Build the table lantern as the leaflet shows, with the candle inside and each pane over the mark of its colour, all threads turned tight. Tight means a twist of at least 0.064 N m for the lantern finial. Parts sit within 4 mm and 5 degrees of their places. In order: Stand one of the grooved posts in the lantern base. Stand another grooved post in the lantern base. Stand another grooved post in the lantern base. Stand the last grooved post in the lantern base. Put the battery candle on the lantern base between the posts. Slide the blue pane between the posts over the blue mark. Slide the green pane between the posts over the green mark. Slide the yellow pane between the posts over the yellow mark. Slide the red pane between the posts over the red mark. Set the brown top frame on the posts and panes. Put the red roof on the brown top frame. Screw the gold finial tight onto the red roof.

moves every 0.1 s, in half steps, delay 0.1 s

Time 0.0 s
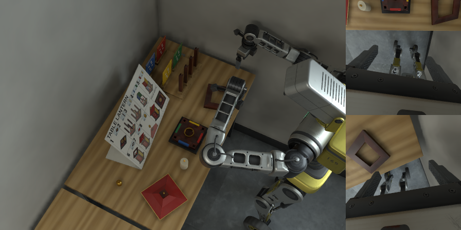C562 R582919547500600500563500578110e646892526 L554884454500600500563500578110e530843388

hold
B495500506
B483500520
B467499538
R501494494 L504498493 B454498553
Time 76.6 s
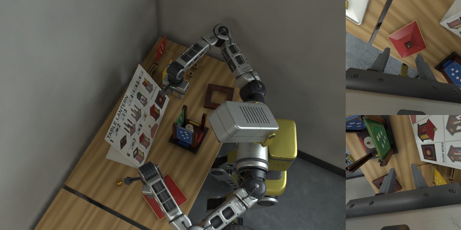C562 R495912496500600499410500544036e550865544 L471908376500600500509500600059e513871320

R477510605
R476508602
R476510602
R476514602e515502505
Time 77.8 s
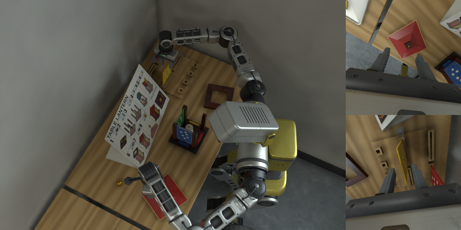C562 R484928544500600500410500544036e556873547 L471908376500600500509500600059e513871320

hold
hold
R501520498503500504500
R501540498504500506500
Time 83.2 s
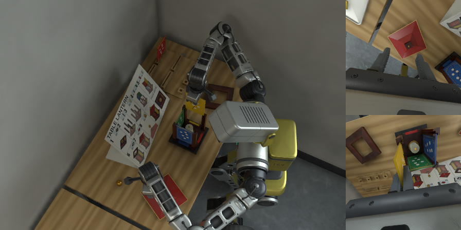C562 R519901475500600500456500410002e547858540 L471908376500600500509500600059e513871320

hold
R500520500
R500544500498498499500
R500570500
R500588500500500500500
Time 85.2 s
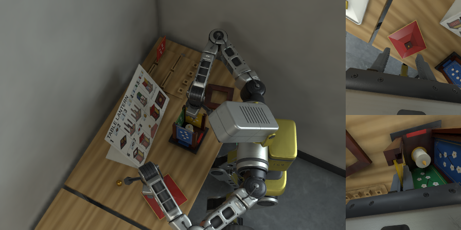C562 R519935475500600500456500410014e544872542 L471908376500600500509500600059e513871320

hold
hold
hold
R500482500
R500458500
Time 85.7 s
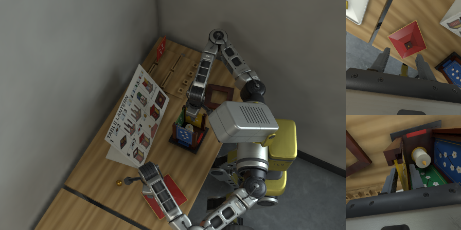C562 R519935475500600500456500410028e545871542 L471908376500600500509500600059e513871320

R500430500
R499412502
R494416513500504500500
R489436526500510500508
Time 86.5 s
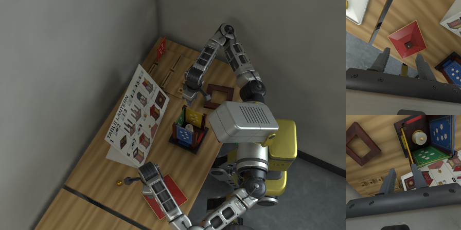C562 R513911489497600501439499421036e558867547 L471908376500600500509500600059e513871320

R454506615506548505500
R453508617508548506500
R453508617509548504500
R455508618509548504500
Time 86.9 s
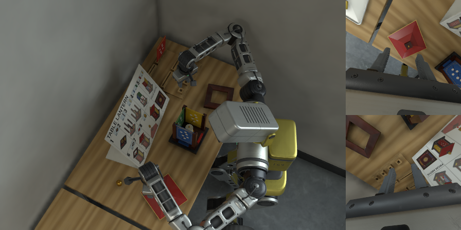C562 R503912514495600507415499447036e565871550 L471908376500600500509500600059e513871320

R455508618512548504500
R455508618512548504500e488494496
R454508615510548503500
R453508617510548503500
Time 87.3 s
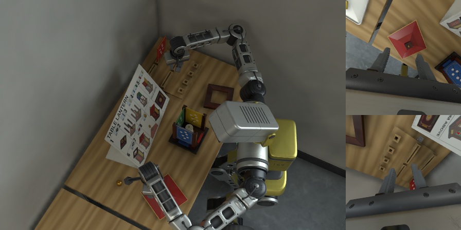C562 R495913536497599514403500475036e564871550 L471908376500600500509500600059e513871320

R456510616511548501500
R456510616511548501500
R458510607512544499500
R462514595510540498500
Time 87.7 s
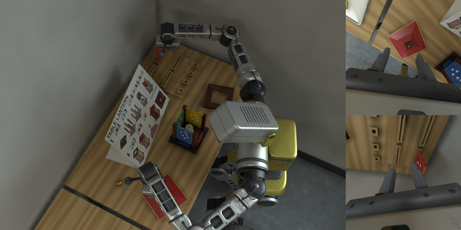C562 R486915561502598520401500511036e556870547 L471908376500600500509500600059e513871320

R465518583509536500500
R472524571507528499500
R476528557505522498500
R482534540505516498500
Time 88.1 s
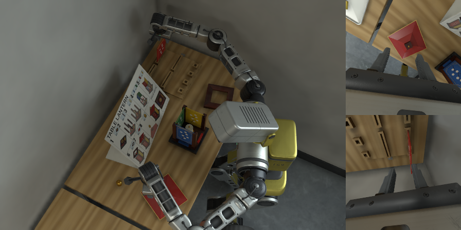C562 R479919580510597523408501539036e537871537 L471908376500600500509500600059e513871320

R489542521504510500500
R494538508
R496520503
hold
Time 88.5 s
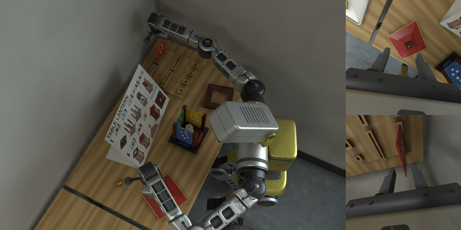C562 R477926585512596524410500545036e532875533 L471908376500600500509500600059e513871320

hold
hold
R499522502503500504500
R497542501505500507500e529508523
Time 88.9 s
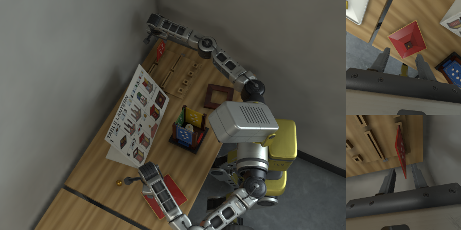C562 R477927585512596524410500544036e533876535 L471908376500600500509500600059e513871320

R500554500504500506500
R498550499503500504500
R498540499
R498526499
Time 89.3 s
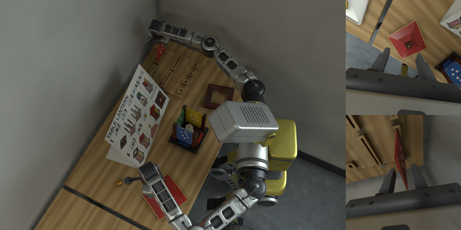C562 R477936585508596527411495544036e536878537 L471908376500600500509500600059e513871320

R498512499
hold
R500500500
R502500501500500500464
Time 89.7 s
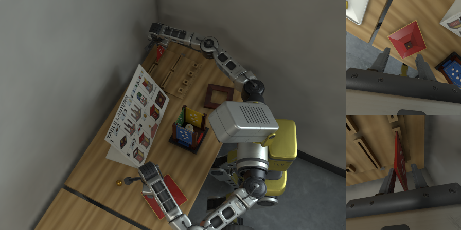C562 R476940585508596527410495544036e536880537 L471908376500600500509500600059e513871320

hold
hold
hold
hold
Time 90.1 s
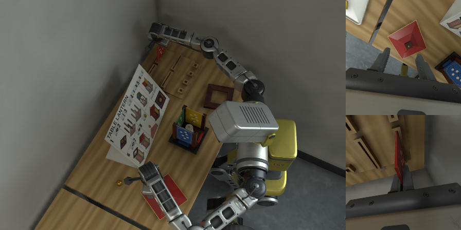C562 R477940585508596527410495544002e536880537 L471908376500600500509500600059e513871320

hold
R500480500
R501460498
R504452491
R510456480
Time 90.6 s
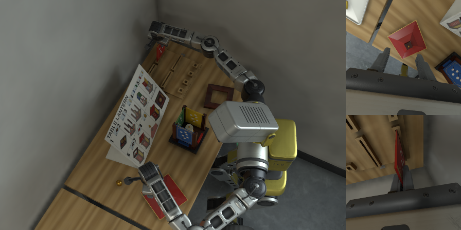C562 R477935584508596527410495544002e537877538 L471908376500600500509500600059e513871320

R520462456
R528464429
R535462412e559478529
R536460406
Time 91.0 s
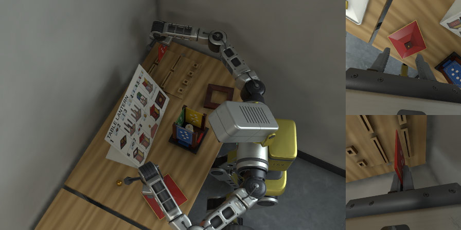C562 R480927575508596528410495544002e546874543 L471908376500600500509500600059e513871320

R536460404496502498500
R538460405
R538460405
R536460404499500497500
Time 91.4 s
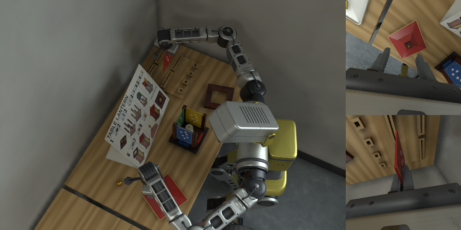C562 R488919555508596527411495545002e555871547 L471908376500600500509500600059e513871320

R536460404
R536460404497500496500e497482496
R536458404e492478494
R537458402e485476490
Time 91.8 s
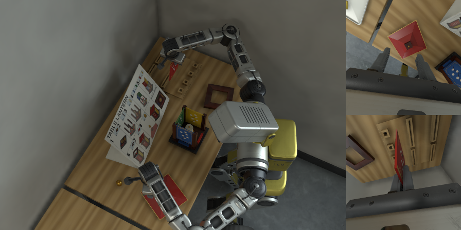C562 R497909533509596527410496544002e557867547 L471908376500600500509500600059e513871320

R536460402e482466487
R535460403e481446479
R535458403497500496500e482432473
R537458402e484422465
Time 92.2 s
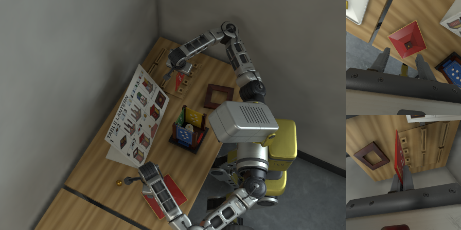C562 R505900512509596527410496544002e553857543 L471908376500600500509500600059e513871320

R537458402e485420459
R537458402e482428455
R537460402e475440452
R536460402497502496500e472446448
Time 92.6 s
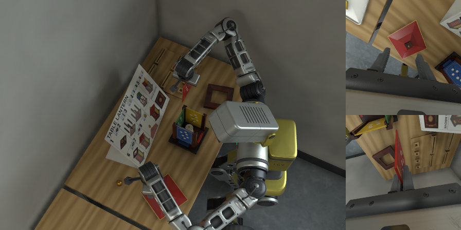C562 R513891492510596527410497544002e549842534 L471908376500600500509500600059e513871320

R536464402e471446441
R536470400e473448437
R535486403e473456437
R531504410e472468439
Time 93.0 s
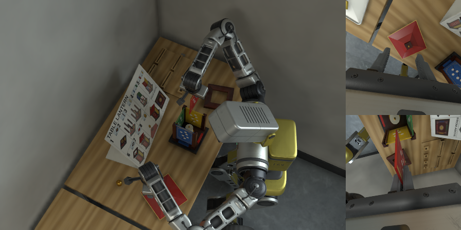C562 R521885472511596526411498545002e544831521 L471908376500600500509500600059e513871320

R524528434e474484454
R514544458e475498470
R506544479e478506487
R502534492498500499500e487506496
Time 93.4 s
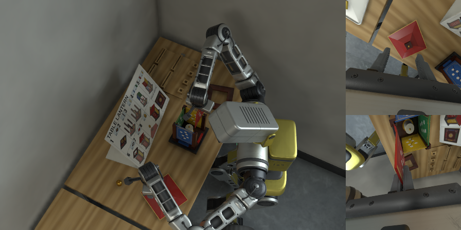C562 R525891460512596526411499545002e539830514 L471908376500600500509500600059e513871320

R501518498
hold
hold
R498500499
R498504499
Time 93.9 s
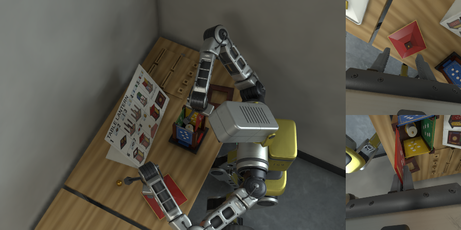C562 R525894459512596525411499545002e538830514 L471908376500600500509500600059e513871320

R498508499499498497500
R500508500
R500508500
R501510498
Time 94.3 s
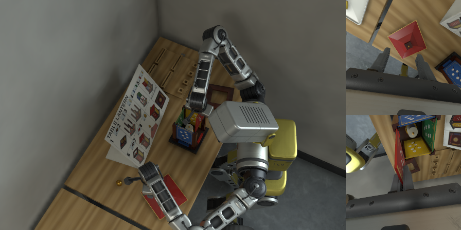C562 R525896459513596525410501544002e537831514 L471908376500600500509500600059e513871320

R501510498
R500508500
R499508502
R500508500
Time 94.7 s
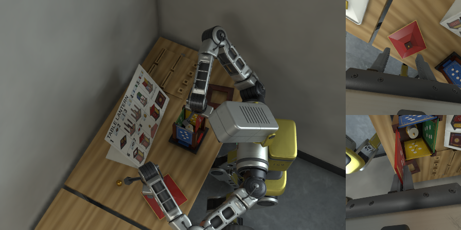C562 R525898459513596525410501544002e536832514 L471908376500600500509500600059e513871320

R500508500
hold
R500502500
hold
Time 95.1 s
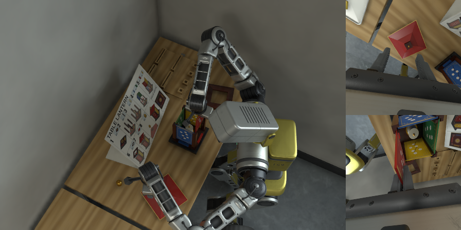C562 R525899459513596525410501544002e536832514 L471908376500600500509500600059e513871320

hold
R500520500501500503500
R500544500
R502570501e478518491
R500586500e469524487
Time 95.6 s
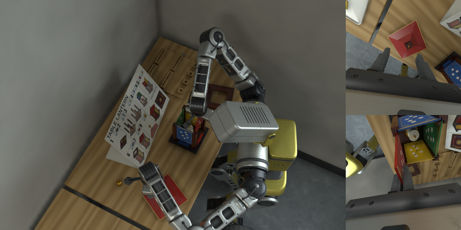C562 R525908459512596526410499544002e533835513 L471908376500600500509500600059e513871320

R500596500e462532483
R500596500e460536482
R500582500e466534483
R500562500e473528487
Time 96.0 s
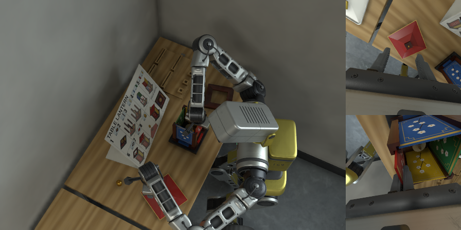C562 R525928459512596526410500544002e524842509 L471908376500600500509500600059e513871320

R500540500e482518491
R500524500
R500512500
hold
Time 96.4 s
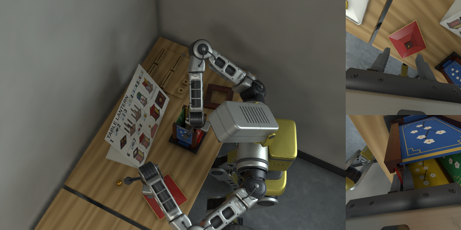C562 R525933459512596526410499544002e522844507 L471908376500600500509500600059e513871320

hold
R500500500
hold
hold
hold
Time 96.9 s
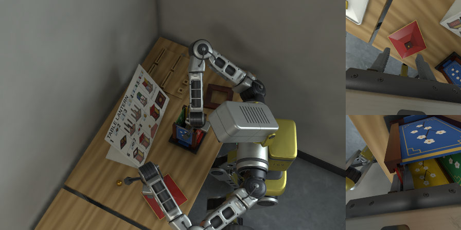C562 R525933459512596526410499544002e522845507 L471908376500600500509500600059e513871320

R500500500500500500526
hold
hold
hold
hold
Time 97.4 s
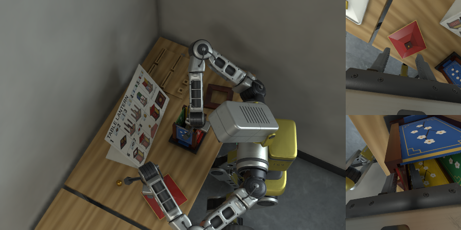C562 R525934459512596526410499544028e522844507 L471908376500600500509500600059e513871320

R500480500
R500456500
R500432500
R500420500
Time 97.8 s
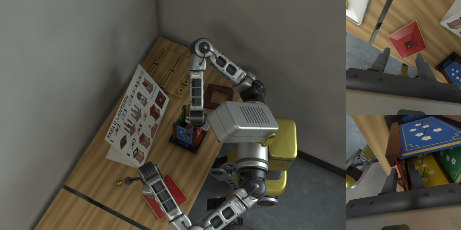C562 R525927459512596526410499544028e525841510 L471908376500600500509500600059e513871320

R500436500
R500466500499502497500e517484506
R500488500
hold
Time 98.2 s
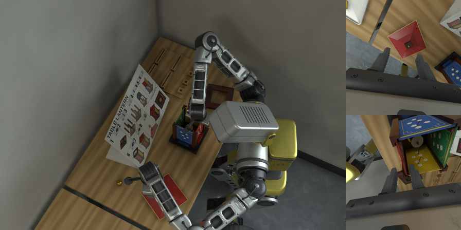C562 R525916459512596525410500545028e529837512 L471908376500600500509500600059e513871320

hold
hold
B499500494
B498500482
B497500468
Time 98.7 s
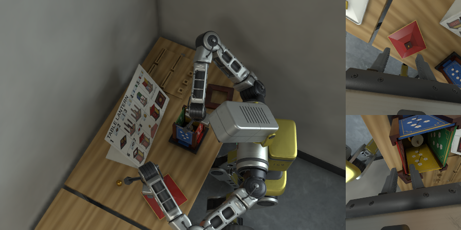C562 R526916460513596525411500546028e532837513 L471908377500600500510500600059e511871321

R501500503 L501500503 B495500454
B494500442
L501500503 B493501434
B493501429
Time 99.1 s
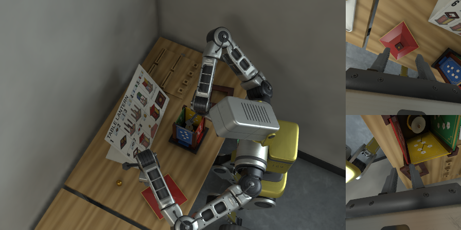C562 R534916469517596523419500558028e550837521 L468908395500600500524500597059e499871335

R500500500 L499500502 B492501426
B492500426
B493500431
B494500438
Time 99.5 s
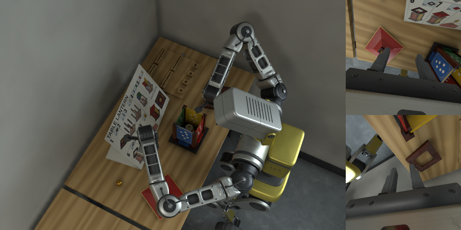C562 R549916478521596518433500575028e576837526 L469908421500600500545500589059e485871356

B495500448
L499500497 B496500460
B497500474
R498500499 B498500488
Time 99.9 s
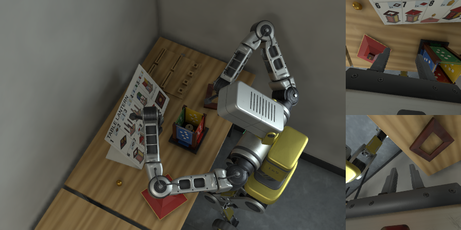C562 R559916483523596515444500583028e589837527 L472908437500600500556500583059e480871368

L499500497
R498500499 L499500497
hold
hold
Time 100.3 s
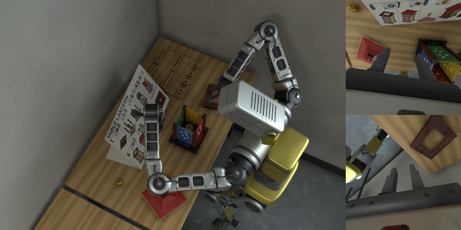C562 R561916483524596515446500584028e592837526 L472908439500600500558500581059e480871369

hold
R496518509498510504500
R489538521496524507500
R482560536494538513500
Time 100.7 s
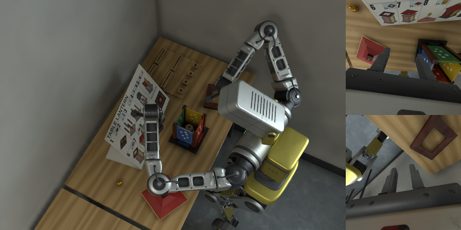C562 R560920485523597512453500588028e592840528 L472908438500600500558500581059e480871369

R478576545494548517500
R475588550495552520500
R471590553496554521532e527568540
R471588553499554520500e531586545
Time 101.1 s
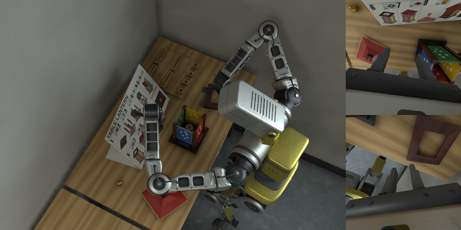C562 R555935494514599502483500599028e596847534 L472908439500600500558500581059e480871369

R475582550500552518500e532586538
R482564540501540516500e525568521
R486542529503528513500e517542511
R493520514
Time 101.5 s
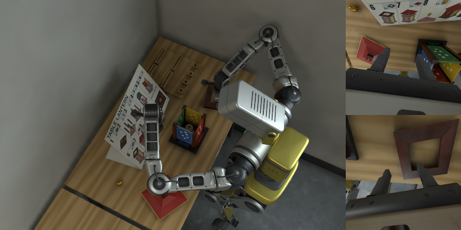C562 R550952504501600500519500598060e603866542 L472908439500600500558500581059e480871369

R496506504501504503500
hold
hold
R502520496
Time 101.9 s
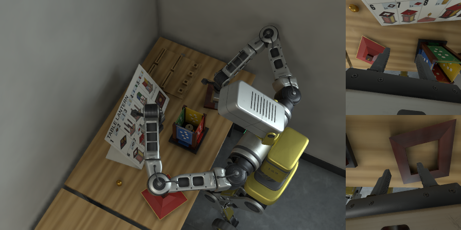C562 R550953505500600500521500598060e603867542 L472908439500600500558500581059e480871369

R504542496
R504552497e487534503
R501550498500498500500e492546503
R501540498
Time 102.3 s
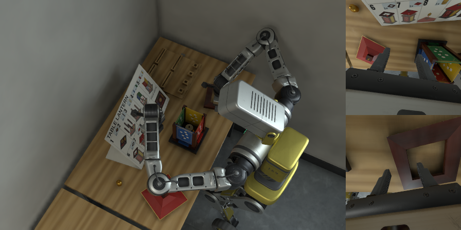C562 R550961504500600500521500598060e601871543 L472908439500600500558500581059e480871369

R500528500
hold
R500504500
hold
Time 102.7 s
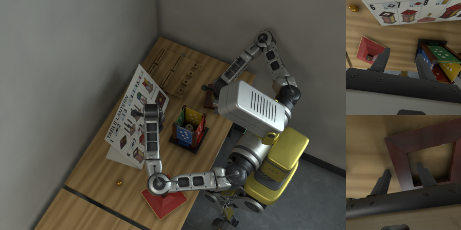C562 R550966504500600500520500598060e600876543 L472908439500600500558500581059e480871369

R500500500500500500460
R500500500500500500460
R500500500500500500460
R500500500500500500470
hold
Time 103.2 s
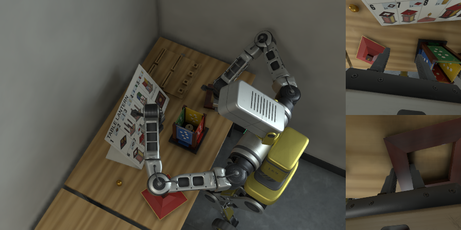C562 R550966504500600500520500598030e600876543 L472908439500600500558500581059e480871369

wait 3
R500476500
R501448498
R497416496500496500500
R493394492500492500500
